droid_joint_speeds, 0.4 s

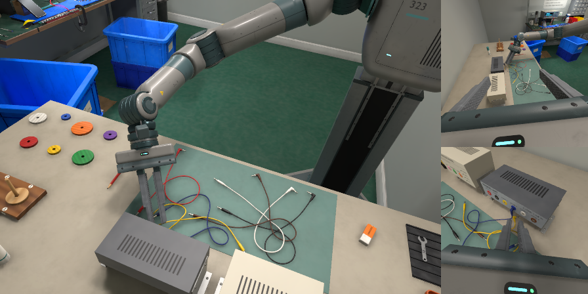R joints 41 52 -38 72 -85 55 -40, 746 -424 47, 51 52 -68, 62 -78 -13, 16. L joints 57 14 -13 82 -91 99 -37, 689 47 343, -2 -91 -42, -99 -2 11, 128. Torso joints 723. Camera 1031 -164 629, -68 -29 -68, -45 89 8

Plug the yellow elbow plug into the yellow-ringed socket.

[0.30, -0.21, -0.06, -0.67, 0.16, 0.55, -0.60, 0.87, 0.00, 0.00, 0.00, 0.01, 0.00, 0.00, 0.01, 0.00, 0.000]
